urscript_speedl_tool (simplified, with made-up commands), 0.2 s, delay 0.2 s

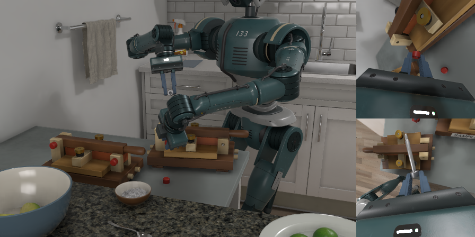R -31 336 1327, 12 90 -42, -99 9 -9, 20. L -36 438 1109, -19 70 69, 33 70 -63, 19. Base. Camera 543, 0 31 95, 100 1 0

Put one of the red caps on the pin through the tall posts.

right: speedl(in_tool([-0.103, 0.015, 0.145, -0.34, -0.28, 0.32]), a=5)
right: rq_move(220)
left: speedl(in_tool([-0.003, -0.063, 0.031, -0.14, 0.16, -1.58]), a=5)
left: rq_move(252)
set_base([0.000, 0.000, 0.00])
